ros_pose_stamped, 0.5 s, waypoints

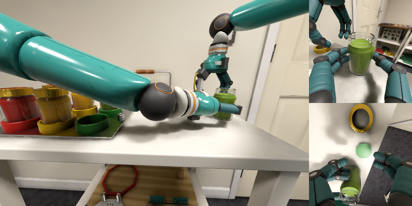R 490 -368 856, 0 1 -100, -9 -100 -1, 57, tips 0 -37 134, 12 36 136, -12 37 136. L 404 -321 845, 19 -97 -15, -98 -19 -1, 54, tips 0 36 146, 12 -35 146, -12 -35 146. Base. Camera 180 -29 928, 92 -31 -25, -32 -95 0
right_pose: {position: {x: 0.4901, y: -0.3682, z: 0.8559}, orientation: {x: -0.999, y: 0.044, z: -0.001, w: 0.005}}
right_gripper: {position: 0.0567}
right_thumb: {thumb_x: 0.0000, thumb_y: -0.0372, thumb_z: 0.1345}
right_index: {index_x: 0.0115, index_y: 0.0365, index_z: 0.1362}
right_middle: {middle_x: -0.0115, middle_y: 0.0366, middle_z: 0.1360}
left_pose: {position: {x: 0.4043, y: -0.3211, z: 0.8451}, orientation: {x: 0.584, y: -0.485, z: 0.504, w: 0.412}}
left_gripper: {position: 0.0536}
left_thumb: {thumb_x: 0.0000, thumb_y: 0.0357, thumb_z: 0.1455}
left_index: {index_x: 0.0115, index_y: -0.0350, index_z: 0.1464}
left_middle: {middle_x: -0.0115, middle_y: -0.0351, middle_z: 0.1465}
base: {forward: 0.0000, left: 0.0000, turn_left: 0.000}

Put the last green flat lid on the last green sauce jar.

right_pose: {position: {x: 0.4902, y: -0.3792, z: 0.8030}, orientation: {x: -0.999, y: 0.043, z: -0.001, w: 0.005}}
right_gripper: {position: 0.0568}
right_thumb: {thumb_x: 0.0000, thumb_y: -0.0373, thumb_z: 0.1349}
right_index: {index_x: 0.0115, index_y: 0.0365, index_z: 0.1360}
right_middle: {middle_x: -0.0115, middle_y: 0.0363, middle_z: 0.1359}
left_pose: {position: {x: 0.4042, y: -0.3211, z: 0.8451}, orientation: {x: 0.583, y: -0.486, z: 0.504, w: 0.412}}
left_gripper: {position: 0.0390}
left_thumb: {thumb_x: 0.0000, thumb_y: 0.0269, thumb_z: 0.1443}
left_index: {index_x: 0.0115, index_y: -0.0276, index_z: 0.1455}
left_middle: {middle_x: -0.0115, middle_y: -0.0277, middle_z: 0.1456}
base: {forward: 0.0000, left: 0.0002, turn_left: 0.000}
